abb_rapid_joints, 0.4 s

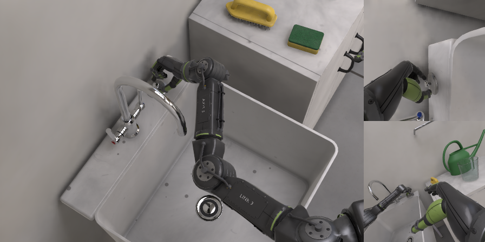R joints 31 21 -4 125 -109 74 -127, 436 -58 1080, -10 92 -39, 97 18 17, 96, tips 15 -12 123, 21 106 124, 4 106 125, -13 107 122, -28 104 102. L joints 64 35 -54 59 10 -75 15, 657 472 888, -12 68 -72, -98 -18 -1, 17, tips 15 -24 124, 15 -69 126, 6 -43 74, -10 -40 66, -22 -39 60. Torso joints 369. Camera -192 525 2373, 43 -6 -90, -22 -98 -4
T_ROB_R: MoveAbsJ [30.7,21.4,-4.4,125.1,-108.9,74.3,-126.7], vmax, fine, tool0;
T_ROB_R: g_MoveTo 96.0;
T_ROB_R: Set_thumb [14.9,-12.0,123.1];
T_ROB_R: Set_index [21.1,105.6,124.2];
T_ROB_R: Set_middle [3.9,106.3,125.3];
T_ROB_R: Set_ring [-12.6,106.7,121.6];
T_ROB_R: Set_little [-28.2,104.3,102.2];
T_ROB_L: MoveAbsJ [64.2,35.4,-53.7,58.7,9.5,-75.3,14.9], vmax, fine, tool0;
T_ROB_L: g_MoveTo 17.4;
T_ROB_L: Set_thumb [14.9,-24.0,124.4];
T_ROB_L: Set_index [15.0,-69.3,125.9];
T_ROB_L: Set_middle [6.1,-43.5,74.4];
T_ROB_L: Set_ring [-9.9,-40.1,66.4];
T_ROB_L: Set_little [-21.6,-39.1,60.0];
Set_torso [368.8];

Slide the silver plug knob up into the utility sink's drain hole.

T_ROB_L: g_MoveTo 5.9;
T_ROB_L: Set_thumb [14.9,-30.9,124.4];
T_ROB_L: Set_index [15.6,-58.5,125.4];
T_ROB_L: Set_middle [6.1,-43.5,74.6];
T_ROB_L: Set_ring [-10.0,-40.1,66.5];
T_ROB_L: Set_little [-21.4,-39.1,60.1];
